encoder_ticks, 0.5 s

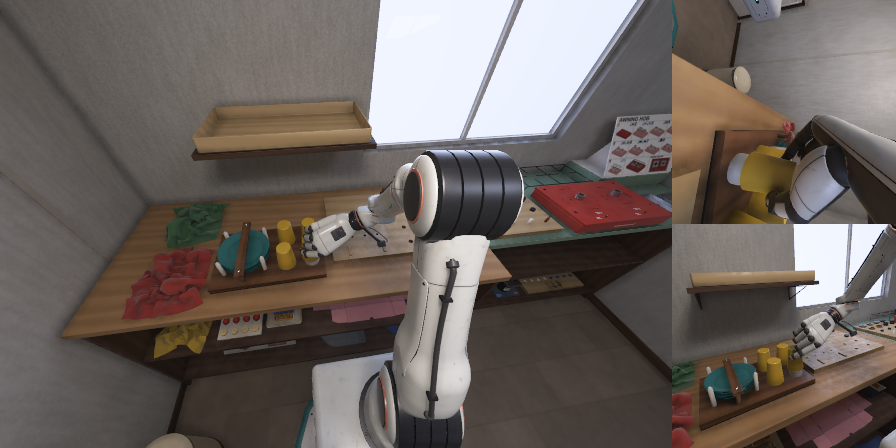R joints 8 18 120 -90 -85 8, 551 161 972, 56 52 -65, -66 75 4, 34, tips 21 27 177, 21 102 178, 9 64 89, -15 61 79, -31 59 72. Torso joints 521. Base. Head -8 45. Camera 22 145 1590, 70 -10 -70, -14 -99 0
2141,2256,3412,1029,1083,2137,34,21,27,177,21,102,178,9,64,89,-15,61,79,-31,59,72,521,0,0,2048,1956,2556

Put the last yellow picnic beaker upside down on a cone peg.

2143,2299,3418,1035,1108,2081,19,22,40,175,23,89,176,9,64,89,-15,61,79,-30,59,73,521,0,0,2048,1956,2556
